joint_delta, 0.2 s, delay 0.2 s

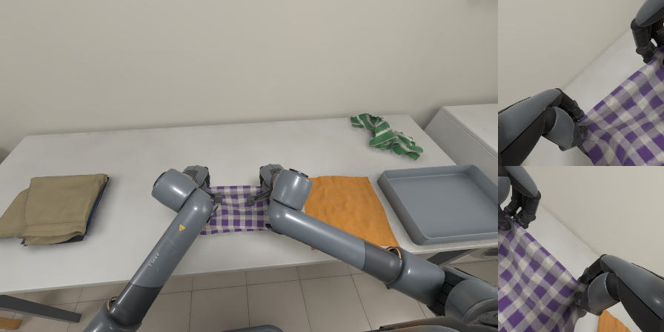R joints 13 40 -47 122 -1 -74 59, 510 -111 931, 12 0 -99, 99 5 12, 0, tips 18 41 122, 24 58 125, 6 58 125, -13 52 121. L joints 6 15 -34 115 -7 -75 33, 528 85 931, 10 0 -99, -99 14 -10, 1, tips 17 -43 121, 25 -59 124, 6 -60 124, -13 -55 121. Torso joints 736. Base. Head -7 49. Camera 127 -9 1488, 66 -8 -75, -12 -99 0

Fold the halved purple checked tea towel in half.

R493520518565517471480499t503523490i499483492m500491496r500500500 L484495493567471445509499t502482491i499515494m500508497r500500500 B500500500
